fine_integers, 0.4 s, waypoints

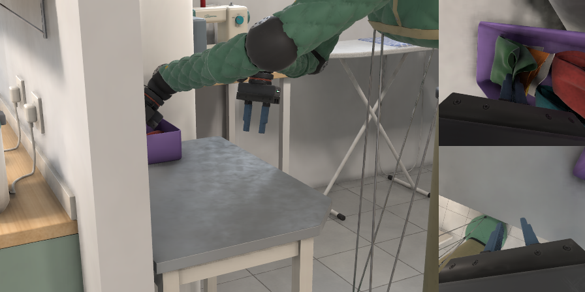R 480 -145 93, 20 19 -96, 71 -70 0, 36. L 834 -259 71, 70 12 -71, -69 -12 -71, 4. Base. Camera 1019 1442 560, -25 -92 -30, -96 27 -2
48029,-14453,9259,-27806,-11591,-3927,3632,83444,-25856,7061,-18842,15794,-6563,390,0,0,0

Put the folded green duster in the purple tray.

48036,-14448,9252,-27805,-11592,-3922,3632,83366,-25851,6901,-18811,15757,-6609,1390,0,1,-2
